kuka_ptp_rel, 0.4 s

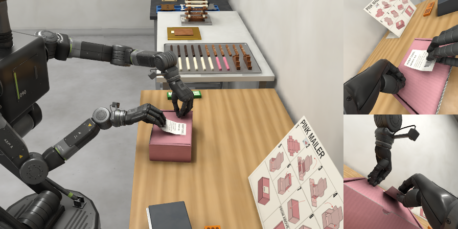R joints 32 -1 -46 96 -44 -41 55, 590 85 113, 80 21 -56, 54 14 83, 0, tips 15 44 124, 21 55 125, 5 55 125, -12 51 122, -27 53 109. L joints 74 36 -57 77 65 -70 13, 632 190 93, -7 -6 -100, -93 38 5, 0, tips 14 -42 123, 21 -52 125, 4 -49 125, -12 -51 122, -28 -53 109. Torso joints 237. Base. Camera 954 -1036 896, -23 81 -54, 96 28 0

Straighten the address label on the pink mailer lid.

R: PTP_REL {A1 -1.04, A2 0.10, A3 0.03, A4 -0.08, A5 -1.31, A6 0.69, A7 0.84}
R: GRIP(0.6)
L: GRIP(0.2)
